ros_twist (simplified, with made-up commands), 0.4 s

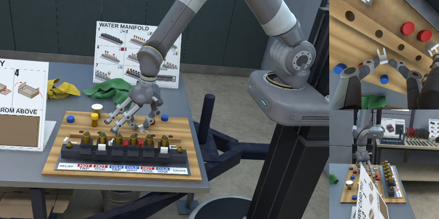R 563 -50 40, 8 3 -100, 92 38 8, 26, tips 0 -26 176, 30 124 157, 0 23 178, -30 124 158. Camera 699 988 707, -18 -85 -49, -98 15 10

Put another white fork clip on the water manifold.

twist: {linear: {x: -0.001, y: 0.000, z: -0.002}, angular: {x: 0.00, y: 0.00, z: 0.00}}
gripper: {position: 0.007}
thumb: {thumb_x: 0.000, thumb_y: 0.006, thumb_z: 0.001}
index: {index_x: 0.000, index_y: 0.000, index_z: 0.000}
middle: {middle_x: 0.000, middle_y: -0.011, middle_z: -0.002}
ring: {ring_x: 0.000, ring_y: -0.003, ring_z: 0.002}
